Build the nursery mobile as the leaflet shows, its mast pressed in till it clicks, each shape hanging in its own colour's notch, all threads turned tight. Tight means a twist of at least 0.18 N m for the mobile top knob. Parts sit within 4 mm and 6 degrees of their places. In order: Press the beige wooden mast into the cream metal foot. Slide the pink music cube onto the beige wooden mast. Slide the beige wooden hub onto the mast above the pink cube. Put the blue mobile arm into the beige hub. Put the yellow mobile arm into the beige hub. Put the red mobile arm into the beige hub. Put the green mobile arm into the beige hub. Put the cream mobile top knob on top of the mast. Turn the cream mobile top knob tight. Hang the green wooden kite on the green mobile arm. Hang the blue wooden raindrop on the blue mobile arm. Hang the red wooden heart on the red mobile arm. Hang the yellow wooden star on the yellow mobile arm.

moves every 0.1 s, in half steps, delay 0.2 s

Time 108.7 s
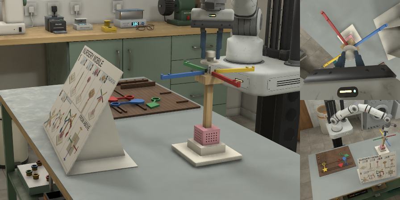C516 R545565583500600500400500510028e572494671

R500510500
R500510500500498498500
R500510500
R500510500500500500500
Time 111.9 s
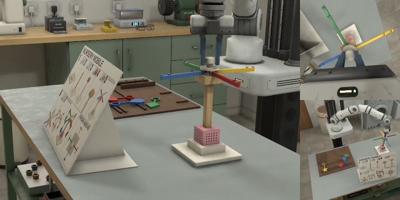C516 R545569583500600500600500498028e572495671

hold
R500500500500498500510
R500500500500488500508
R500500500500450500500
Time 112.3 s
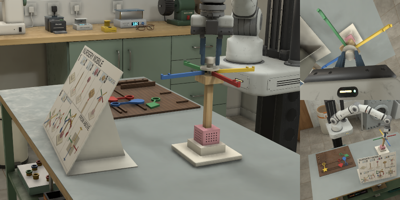C516 R545569583500600500600500491028e572495671

R500500500500412500500
R500500502500394500500
R500498502500388500500
R500498500500388500500
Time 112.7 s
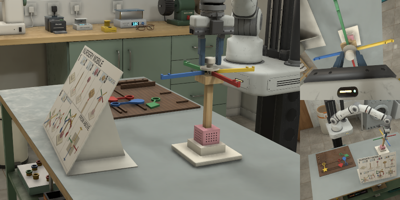C516 R545569583500600500594500535036e572495671

R500500500500388500500
R502500500500388500500
R500500500500388500500
R500498500500388502500
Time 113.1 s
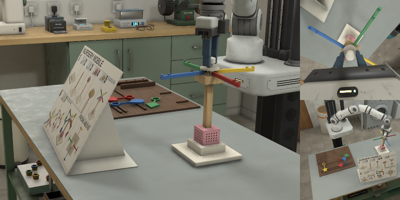C516 R545569583500600501537499593036e572495671

R500500500500388502500
R502498500500388500500
R500500500500390500500
R500500500500390500500
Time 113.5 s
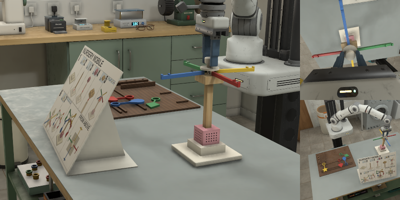C516 R545569583500600500457500590036e572495671

R500500502500388500500
R500500500500388502500
R500500500500388502500
R500498500500388500500
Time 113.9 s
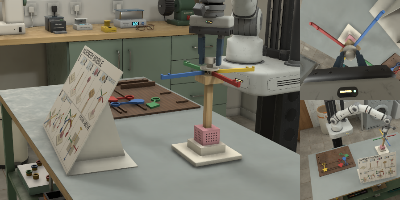C516 R545569583500600500402500519036e572495671

R500498500500388500500
R500500500500388502500
R502500500500388502500
R502498500500388500500
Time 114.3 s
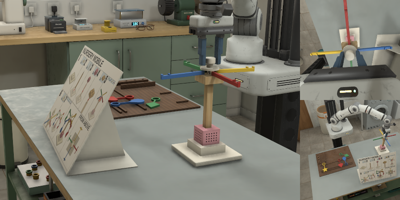C516 R545569583501600500414501449036e572495671

R500500502500388500500
R498500502500390502500
R500500500500390502500
R502498500500388500500
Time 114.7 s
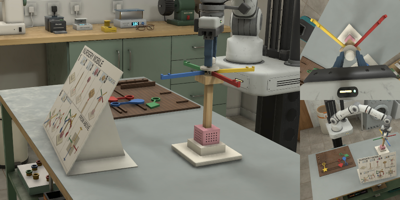C516 R545569583501600501479501402036e572495671

R500500500500388500500
R500500500500388500500
R500500500500394502500
R500500500500428500500
